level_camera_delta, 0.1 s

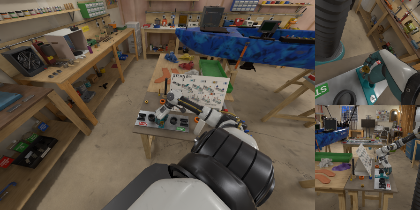R 30 627 416, 1 100 0, -86 1 -51, 19, tips 16 28 124, 24 63 125, 6 62 125, -10 43 56, -22 41 51. Base. Head -41 47. Camera 1546, 0 73 68, 100 0 0

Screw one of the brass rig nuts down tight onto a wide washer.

R499505500500500500485t502519494i498490497m500492496r500499500l500500500 B500500500 E501500
